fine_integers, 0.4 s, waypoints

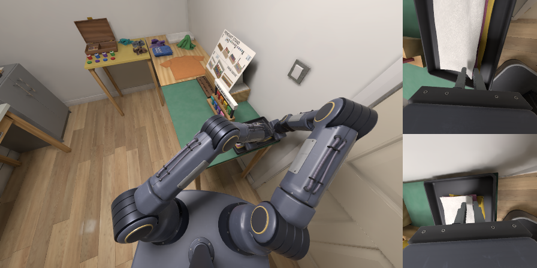R 586 -388 44, 37 3 -93, -84 -41 -35, 16. L 496 -202 44, 31 15 -94, -85 -41 -34, 16. Base. Head 5 55. Camera 46 4 758, 57 5 -82, 9 -100 0
58587,-38802,4370,-24198,15606,-4456,1567,49645,-20245,4404,-24007,15062,-2615,1628,0,0,0,886,9591

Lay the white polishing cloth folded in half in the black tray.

57216,-38662,8629,-24480,15605,-4220,2967,48840,-19515,8590,-24145,15132,-2621,2928,-3,16,1,891,9579
